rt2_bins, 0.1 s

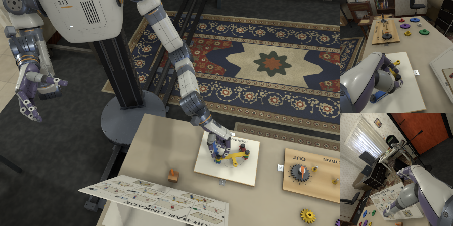R 553 -35 431, 55 81 -21, 82 -57 -7, 96, tips 15 -12 123, 21 106 124, 4 106 125, -13 107 122, -28 104 102. L 616 444 65, 55 -12 -83, -22 -98 0, 10, tips 15 -29 124, 16 -65 125, 6 -44 67, -9 -41 59, -21 -41 54. Base. Camera 1022 315 949, -58 -3 -82, 9 99 -10

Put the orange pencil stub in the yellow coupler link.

0 128 128 128 128 128 128 0 128 128 128 128 128 128 128 128 128 128 128 128 128 128 128 129 124 136 128 128 128 210 128 128 128 128 128 128 128 128 128 128 128 129 128 128 128 128 128 128
